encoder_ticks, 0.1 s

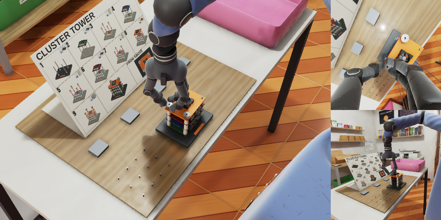R joints 118 21 -104 124 -74 21 -34, 564 9 138, -3 -3 -100, -68 -73 4, 4, tips 0 -15 176, 15 7 176, -15 16 179. Torso joints 555. Camera -79 463 1088, 51 -35 -78, -57 -82 0
3385,2283,868,3457,1207,2290,1656,4,0,-15,176,15,7,176,-15,16,179,555

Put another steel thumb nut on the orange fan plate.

3368,2295,886,3456,1197,2287,1928,0,0,-12,175,15,7,177,-15,10,177,554
